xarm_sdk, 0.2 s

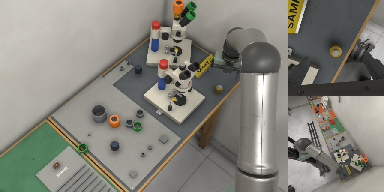R 399 -454 91, 0 0 -100, -87 -49 0, 98. Base. Camera 113 361 1118, 37 -42 -83, -74 -67 1
arm.set_servo_cartesian([398.5, -453.6, 91.5, -179.9, 0.0, -60.6])
arm.set_gripper_position(754)
base.move(0.0, 0.0, 0.0)

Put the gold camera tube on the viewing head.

arm.set_servo_cartesian([398.1, -452.3, 86.6, -179.9, 0.1, -60.5])
base.move(0.0, -0.1, 0.0)
